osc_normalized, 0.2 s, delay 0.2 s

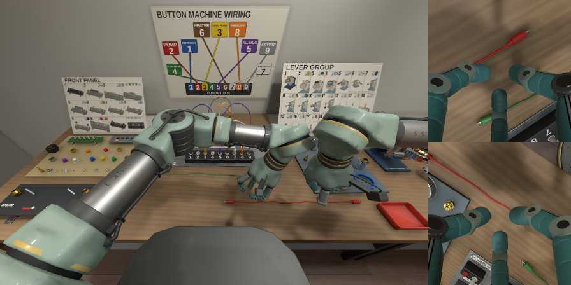R 331 -310 150, 0 -29 -96, 0 96 -29, 24, tips 0 -20 146, 17 10 146, -17 10 147. L 377 -121 81, 0 30 -96, -1 96 30, 23, tips 0 19 146, 17 -10 146, -17 -10 146. Base. Head 0 42. Camera 109 -3 548, 74 0 -68, 0 -100 0

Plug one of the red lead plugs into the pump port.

[0.000, -0.003, -0.003, -0.006, 0.014, 0.007, 0.67, 0.000, 0.000, 0.000, 0.000, 0.000, 0.000, 0.000, 0.000, 0.000, -0.001, 0.177, -0.070, -0.012, 0.002, -0.014, 0.67, 0.000, 0.000, 0.000, 0.000, 0.000, 0.000, 0.000, 0.000, 0.000, 0.000, 0.000, 0.000, 0.000, 0.000]
